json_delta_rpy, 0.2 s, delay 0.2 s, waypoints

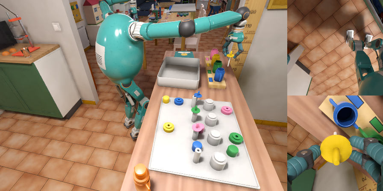R 399 -685 1046, 5 0 -100, 6 100 0, 38, tips 0 -28 145, 12 27 146, -12 27 147. L 330 332 1098, 0 -1 -100, 0 -100 1, 126, tips 0 75 145, 12 -74 147, -12 -74 147. Base. Camera -571 -1147 1475, 43 67 -61, 82 -58 -6

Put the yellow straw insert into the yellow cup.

{"right": {"position": {"x": -0.5, "y": -1.3, "z": -0.7}, "rotation": {"roll": 0.1, "pitch": -0.2, "yaw": 0.0}, "grip": 0.19, "thumb": {"thumb_x": 0.0, "thumb_y": 5.8, "thumb_z": -1.2}, "index": {"index_x": 0.0, "index_y": -4.1, "index_z": -0.8}, "middle": {"middle_x": 0.0, "middle_y": -4.8, "middle_z": -1.0}}, "left": {"position": {"x": -0.6, "y": -1.6, "z": -0.1}, "rotation": {"roll": 0.4, "pitch": -0.1, "yaw": 0.0}}, "base": {"forward": 3.5, "left": 6.8, "turn_left": 1.1}}
